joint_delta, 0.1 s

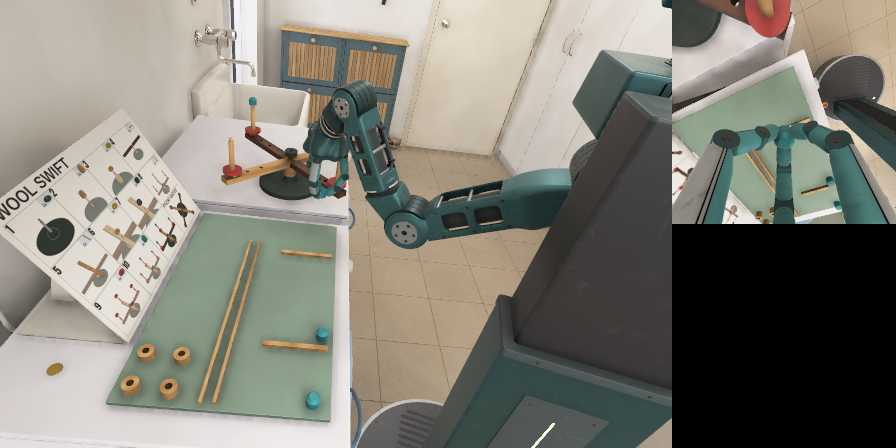R joints -83 49 103 -22 -114 -164, 179 487 156, 0 0 -100, -63 -78 0, 17, tips 0 -16 151, 14 8 152, -15 9 151. Torso joints 589. Base. Camera -567 290 621, 79 16 -58, 28 -95 12

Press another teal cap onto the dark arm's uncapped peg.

R503500498503501500512t500530480i461478465m538480467 B478500482
